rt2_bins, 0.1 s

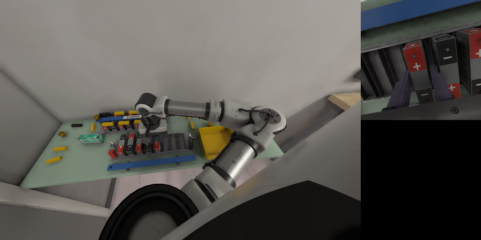R 567 -82 46, -1 0 -100, 35 94 0, 31. Base. Head -28 48. Camera 239 -37 544, 59 -31 -75, -47 -88 0

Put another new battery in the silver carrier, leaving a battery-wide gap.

0 128 128 135 128 128 128 184 128 128 128 128 128
